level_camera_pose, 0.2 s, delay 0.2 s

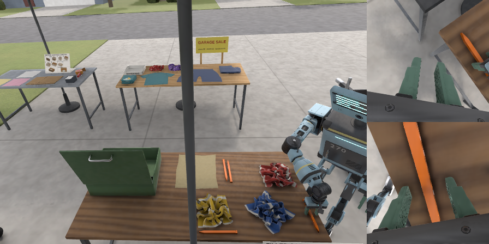R 715 1241 806, 0 100 -1, -100 0 5, 50. L 880 1053 700, -36 88 -31, -64 1 77, 21. Base. Camera 1265, -3 56 83, 100 5 0
R679810452500600499400500505050 L720763425464588469436501577021 B500500500

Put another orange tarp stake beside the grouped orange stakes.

R679813452
